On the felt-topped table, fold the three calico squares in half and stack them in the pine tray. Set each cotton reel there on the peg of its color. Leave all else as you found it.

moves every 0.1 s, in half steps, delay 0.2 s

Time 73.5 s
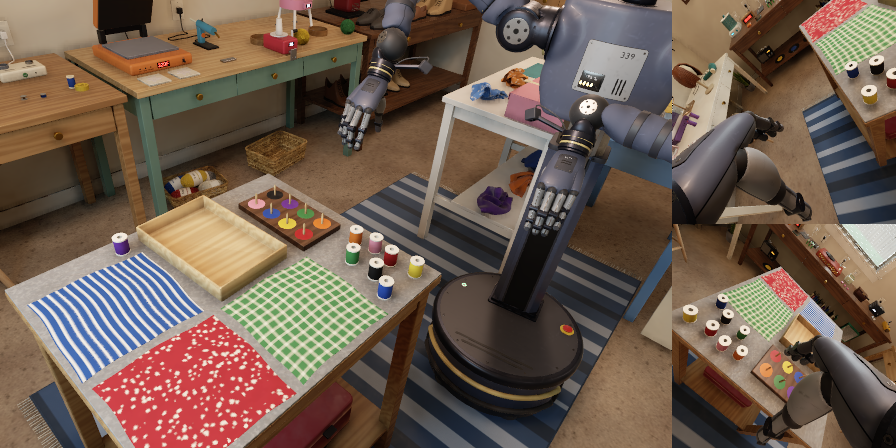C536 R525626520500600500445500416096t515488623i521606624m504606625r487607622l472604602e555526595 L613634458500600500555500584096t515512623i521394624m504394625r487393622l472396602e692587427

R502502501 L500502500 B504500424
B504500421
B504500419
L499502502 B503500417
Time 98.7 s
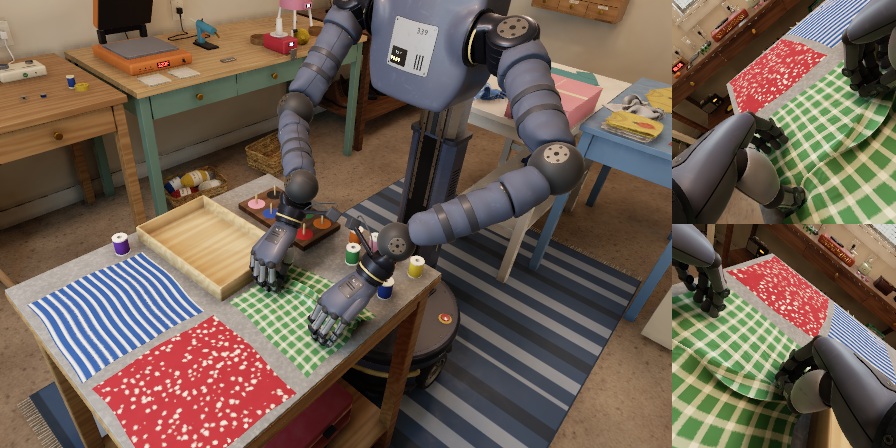C536 R481681438507599490441496419000t515552617i521557623m504555622r488559622l473560609e480626543 L509680413491599507579503562060t515494624i521419626m504420626r488420621l473418611e604599436

Rt500489507i502500502m500500503r500501500l500495500 Li500506500m500505500r500505500
Rt500492506i502498501m500499503l500495500 Lt500494500i500506500m500505500r500505500
Rt500499502i501496500m500498502l500495500 Lt500494500i500506500m500505500r500505500
Rt500503501i500494500m500497501l500495500 Lt500494500i500506500m500506500r500505500
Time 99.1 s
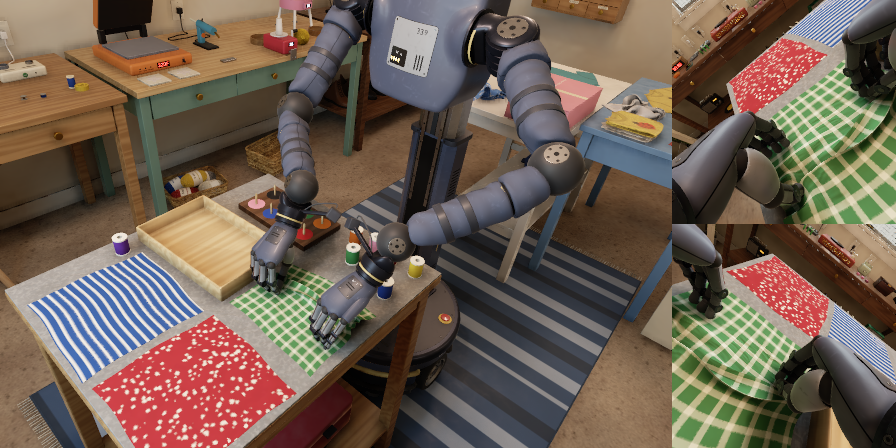C536 R480681438507599490441496419000t515543623i521558625m504553624r487558621l472555609e480626543 L509680412491599507579503562048t515490624i521427626m504427625r488427621l472410609e603598436

Rt500504500i500495500m500496501 Lt500494500i500506500m500506500r500505500
Ri500494499m500495500 Lt500494500i500506500m500506500r500505500
Rt500504499i500493498m500500499 Li500506500m500506500r500505500
Rt501516495i499490497m501495498r500499500 Lt500494500i500506500m500506500r500505500
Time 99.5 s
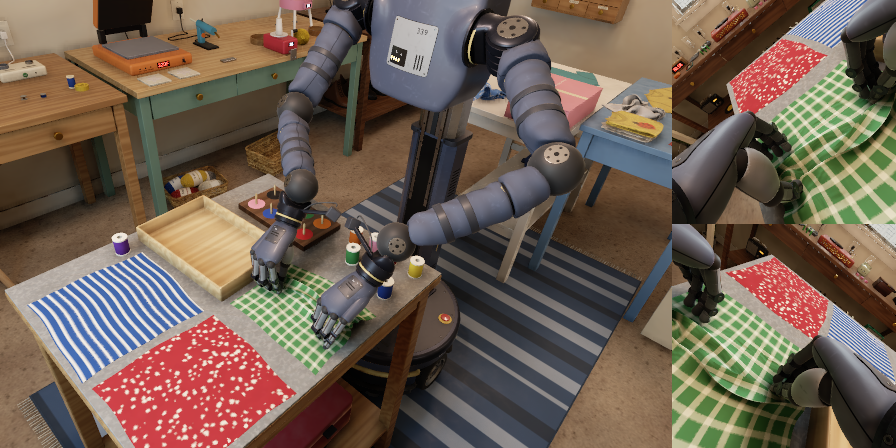C536 R480680438507599490441496419000t515543625i521554626m504551625r488558621l472550609e480625543 L509680412491599507579503562038t515486624i521433626m504432626r488432622l472410609e604598436

Rt503531486i498483493m501491496r500497499 Lt500494500i500506500m500506500r500505500
Rt506543476i496476488m501487494r500496498 Lt500494500i500506500m500506500r500505500
Ri499474487r500496499 Lt500494500i500507500m500506500r500505500
Ri501473487 Lt500494500i500507500m500506500r500505500
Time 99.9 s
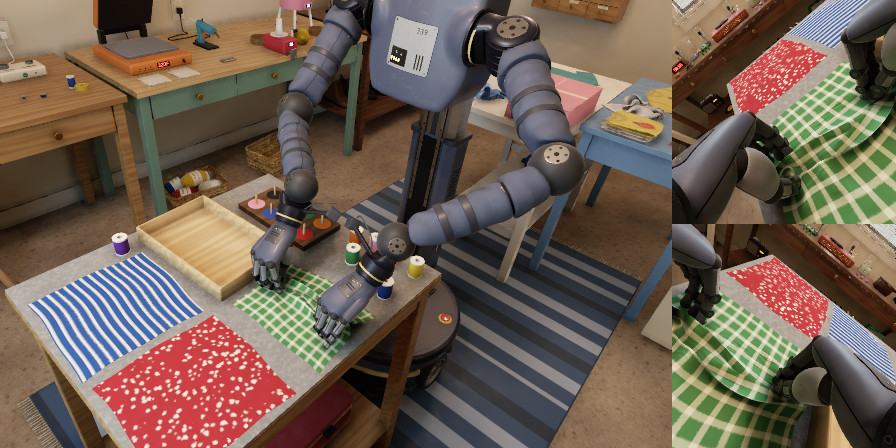C536 R480680438507599490441496419000t514546625i518553626m504548625r488557621l472549609e480626542 L509680412491599507579503562023t515479625i521442626m504440626r488439622l472410609e604598436

Lt500494500i500507499m500506500r500505500
Rr500498500 Lt500494499i500507498m500506499r500505500
Lt500494499m500506499r500505500
Lt500495500m500506500r500505500
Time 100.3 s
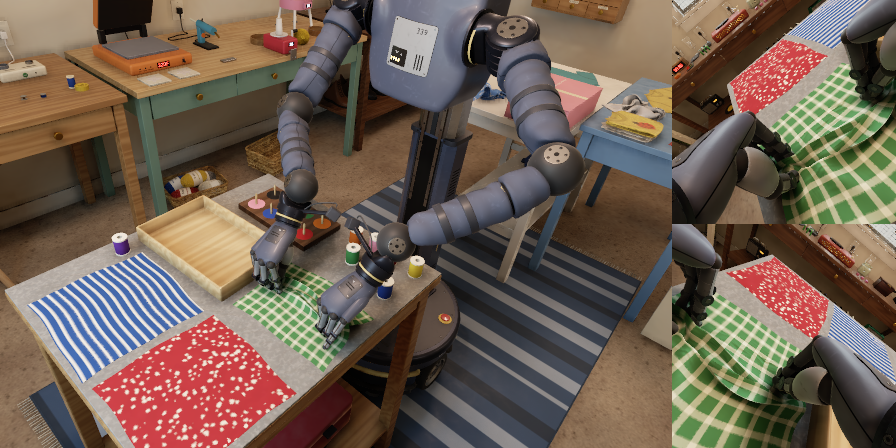C536 R480680438507599490441496419000t514549624i522553626m504548625r488553620l472549609e480626542 L509680412491599507579503562009t515473625i521450626m504447626r488445622l472410609e604598436

Rr501498500 Lr500505500
Lt500495500
Lt500493500
Rr500498499 Lt500493499
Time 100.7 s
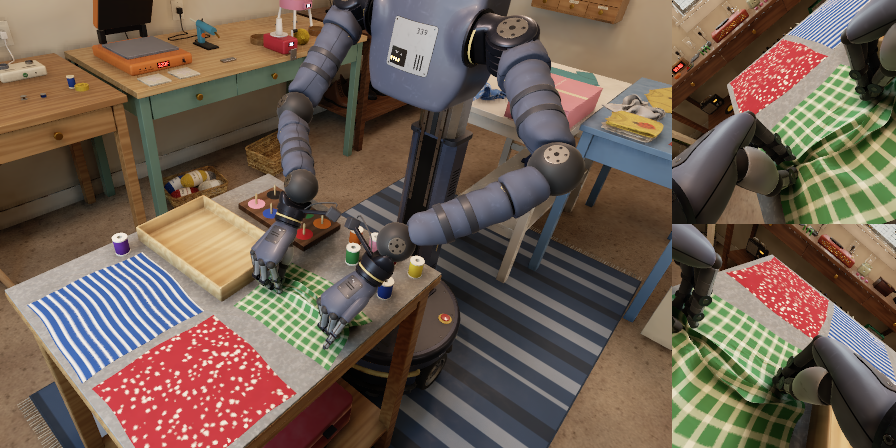C536 R480680438507599490441496419000t514549624i522553626m504548625r488552620l472549609e480626542 L509680412491599507579503562002t515469625i521452625m504452626r488451622l472410609e604598436

Lt500492499i500499500
Lt501486495i499505498m500504497
Lt503471488i498514494m501508495l500501500
Lt505460479i497522490m501512493
Lt505459478i497522489l500502501
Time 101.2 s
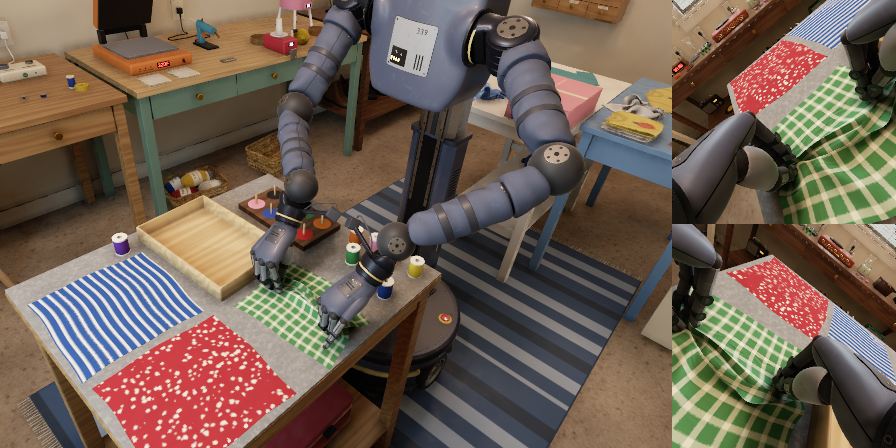C536 R480680438507599490441496419000t514549624i522553626m504548625r488549619l472549609e480626542 L509680412491599507579503562000t515466625i521450625m504452626r488453622l472410609e604598436

Ll500503501
Lt505458477i497522489m501512493l500502501
hold
Ll500499500
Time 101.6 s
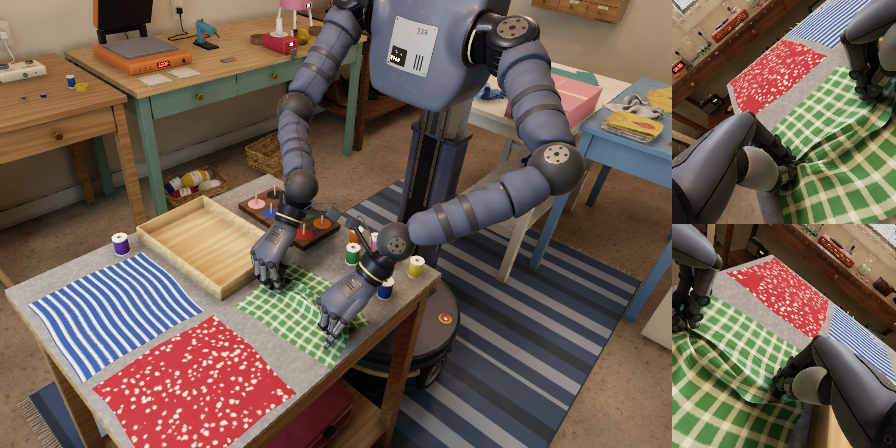C536 R480680438507599490441496419000t514549624i522553626m504548625r488549619l472549609e480626542 L509680412491599507579503562000t515466625i521451625m504453626r488453622l472413610e604598436

Li497523488
Ll501499500
hold
hold
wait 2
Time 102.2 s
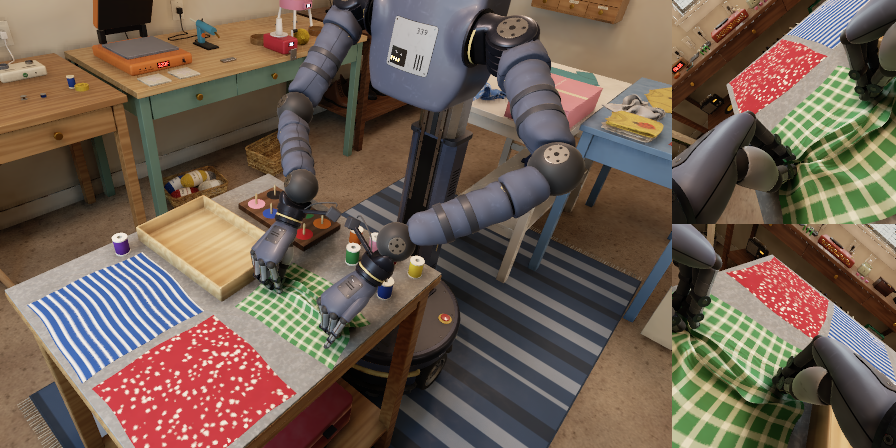C536 R480680438507599490441496419000t514549624i522553626m504548625r488549619l472549609e480626542 L509680412491599507579503562000t515465625i521451625m503453625r488453622l473413610e604598436

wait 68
R499506502
R498502501502500499500
R498498499
R496492499t506537478i497475488m501489494 L501506498498502499500
R498486499502498499500t504522488i498488495m500499497r499508502l498507501
R498486499t502492500i500508500m499519503r499516503l497517502 L502506499496502499500
R498486499502498501500t501470502i500524500m499531503r499527502l500529500
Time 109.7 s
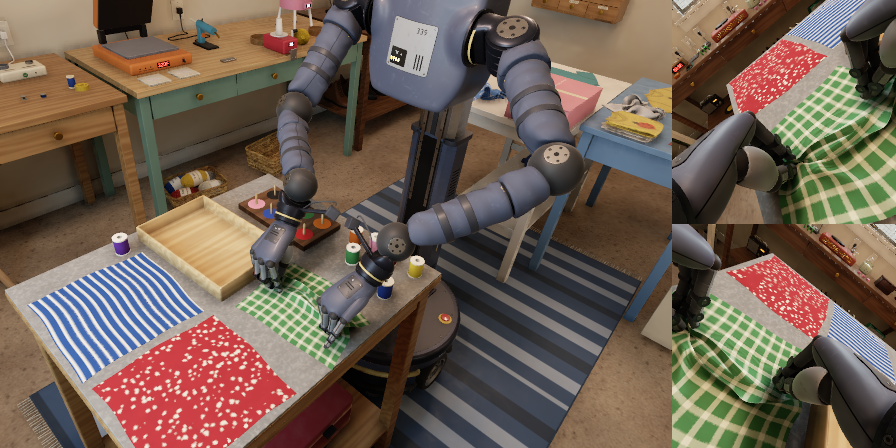C536 R480679438508599491441497419000t514549624i522553626m504548625r488549619l472549609e479625542 L509680412491599507579503561000t515465625i521451625m503453625r488453622l473413610e604598436

R498488501502496501500t500467501i501524499m499523501r500520501
R499490504501496502500t499473500i500518499m501513498 L501506498498500501500
R502490507501496502500t500488499m501505498r500506500l501506499 L501506498496502501500
R507492512503496505500m501504499 L502506499496502499500
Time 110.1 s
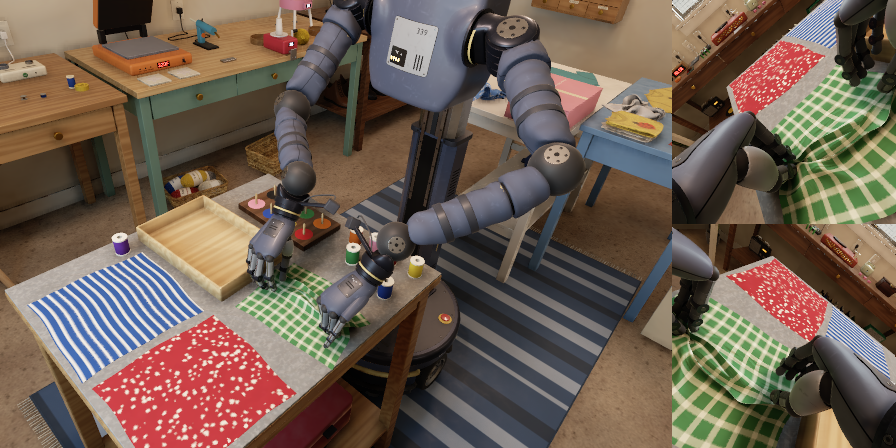C536 R480676439508599493443499418032t515526625i522573627m503574627r487574622l471575610e478624542 L509680412491599505580504560000t515465625i521451625m503453625r488453622l473413610e604599436

R506494516503494505500 L501506496496502499500
R506498516503494505500 L501506496496502499500
R506500516503494505500 L503506497496502499500
R507508512501494504500
